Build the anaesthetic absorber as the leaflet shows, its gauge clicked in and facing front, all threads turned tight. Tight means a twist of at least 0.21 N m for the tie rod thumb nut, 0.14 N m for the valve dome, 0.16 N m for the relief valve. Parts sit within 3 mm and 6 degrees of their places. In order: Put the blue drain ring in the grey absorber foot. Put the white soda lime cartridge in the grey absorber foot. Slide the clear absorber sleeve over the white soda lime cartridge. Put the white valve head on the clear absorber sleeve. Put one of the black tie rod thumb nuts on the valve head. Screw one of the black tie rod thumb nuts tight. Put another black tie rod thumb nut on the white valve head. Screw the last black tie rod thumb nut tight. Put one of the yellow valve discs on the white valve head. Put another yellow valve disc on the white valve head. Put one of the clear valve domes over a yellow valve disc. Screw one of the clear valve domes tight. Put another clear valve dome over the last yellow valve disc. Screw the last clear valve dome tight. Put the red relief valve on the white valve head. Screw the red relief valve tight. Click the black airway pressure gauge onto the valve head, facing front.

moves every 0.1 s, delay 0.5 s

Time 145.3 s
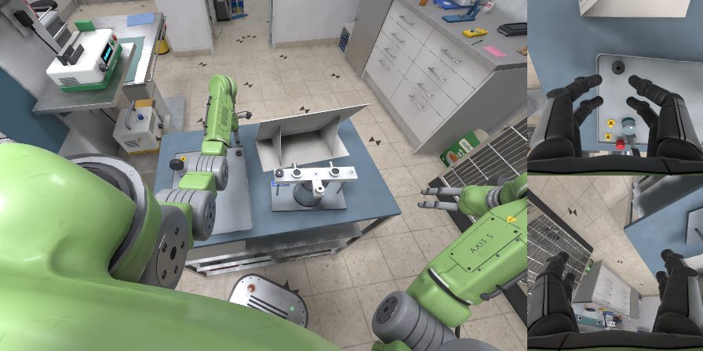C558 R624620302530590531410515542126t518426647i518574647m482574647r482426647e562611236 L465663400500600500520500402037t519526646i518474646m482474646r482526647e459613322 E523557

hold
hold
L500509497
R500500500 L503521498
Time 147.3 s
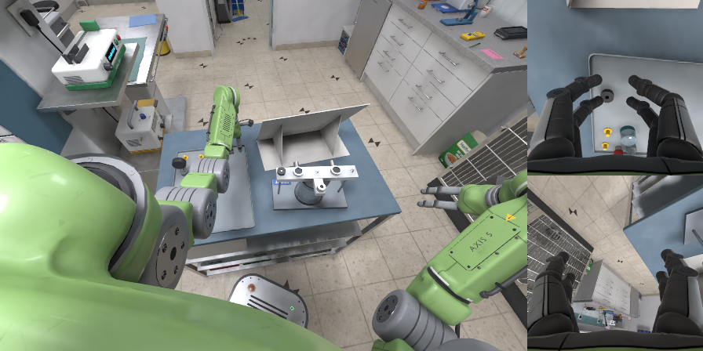C557 R625619303530590532410515542126t518426647i518574647m482574647r482426647e565611239 L467673401500600500520500402037t519526646i518474646m482474646r482526647e462616324 E523557

L491507500501501500500t500488496i500518494m500518494r500482493
L497505499t500499500i500502500m500502500r500498500
Lt500492497i500513495m500513495r500486495
Lt500504502i500494503m500494503r500507503
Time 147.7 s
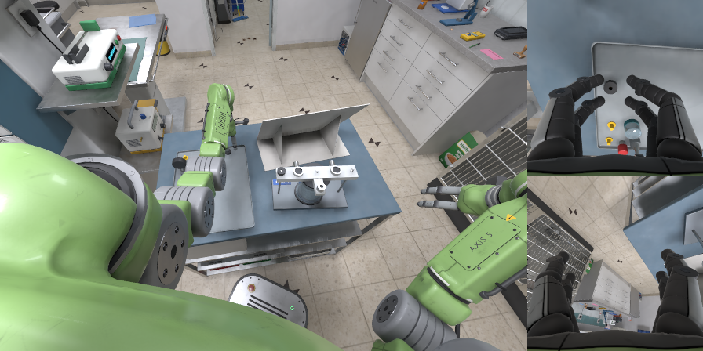C557 R625619303530590532410515542126t518426647i518574647m482574647r482426647e565611239 L461671403500600500517500401030t519523646i518477646m482477646r482523647e459614326 E523557

hold
Lm500492503
hold
hold
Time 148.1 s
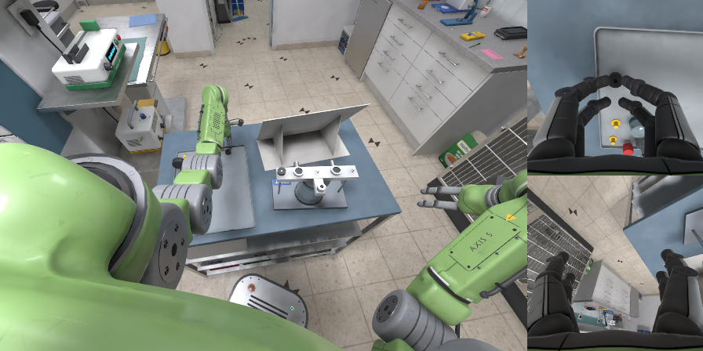C557 R625619303530590532410515542126t518426647i518574647m482574647r482426647e565611239 L457674403501600500516500401011t519515644i518488644m482488644r482512644e457614326 E523557

Li500499500
hold
L500500499
L500506498
